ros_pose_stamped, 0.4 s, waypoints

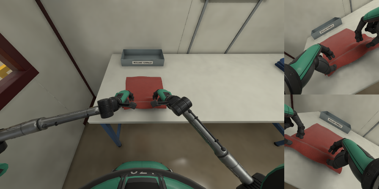R 469 -83 851, 20 25 -95, 97 6 22, 24, tips 15 27 124, 24 66 125, 6 66 125, -10 40 66, -21 39 59. L 459 66 851, 20 -27 -94, -97 8 -22, 24, tips 15 -27 124, 24 -66 125, 6 -66 125, -10 -41 66, -21 -39 59. Base. Head 0 46. Camera 114 0 1341, 64 0 -77, 0 -100 0
right_pose: {position: {x: 0.4685, y: -0.0827, z: 0.8507}, orientation: {x: -0.665, y: -0.729, z: -0.164, w: 0.011}}
right_gripper: {position: 0.0243}
right_thumb: {thumb_x: 0.0153, thumb_y: 0.0271, thumb_z: 0.1244}
right_index: {index_x: 0.0239, index_y: 0.0664, index_z: 0.1253}
right_middle: {middle_x: 0.0062, middle_y: 0.0662, middle_z: 0.1251}
right_ring: {ring_x: -0.0102, ring_y: 0.0399, ring_z: 0.0664}
right_little: {little_x: -0.0211, little_y: 0.0395, little_z: 0.0589}
left_pose: {position: {x: 0.4594, y: 0.0663, z: 0.8510}, orientation: {x: 0.659, y: -0.734, z: 0.166, w: 0.016}}
left_gripper: {position: 0.0241}
left_thumb: {thumb_x: 0.0149, thumb_y: -0.0271, thumb_z: 0.1242}
left_index: {index_x: 0.0238, index_y: -0.0661, index_z: 0.1254}
left_middle: {middle_x: 0.0064, middle_y: -0.0664, middle_z: 0.1249}
left_ring: {ring_x: -0.0098, ring_y: -0.0405, ring_z: 0.0660}
left_little: {little_x: -0.0215, little_y: -0.0392, little_z: 0.0594}
base: {forward: 0.0000, left: 0.0000, turn_left: 0.000}
head: {pan: -0.001, tilt: 0.799}

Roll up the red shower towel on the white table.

right_pose: {position: {x: 0.4619, y: -0.0833, z: 0.8471}, orientation: {x: -0.651, y: -0.729, z: -0.205, w: -0.041}}
right_gripper: {position: 0.0245}
right_thumb: {thumb_x: 0.0153, thumb_y: 0.0272, thumb_z: 0.1244}
right_index: {index_x: 0.0235, index_y: 0.0665, index_z: 0.1250}
right_middle: {middle_x: 0.0062, middle_y: 0.0664, middle_z: 0.1252}
right_ring: {ring_x: -0.0103, ring_y: 0.0401, ring_z: 0.0655}
right_little: {little_x: -0.0214, little_y: 0.0397, little_z: 0.0586}
left_pose: {position: {x: 0.4530, y: 0.0670, z: 0.8478}, orientation: {x: 0.645, y: -0.734, z: 0.210, w: -0.036}}
left_gripper: {position: 0.0237}
left_thumb: {thumb_x: 0.0148, thumb_y: -0.0267, thumb_z: 0.1241}
left_index: {index_x: 0.0239, index_y: -0.0668, index_z: 0.1254}
left_middle: {middle_x: 0.0064, middle_y: -0.0672, middle_z: 0.1251}
left_ring: {ring_x: -0.0098, ring_y: -0.0406, ring_z: 0.0658}
left_little: {little_x: -0.0209, little_y: -0.0393, little_z: 0.0587}
base: {forward: 0.0004, left: 0.0000, turn_left: 0.000}
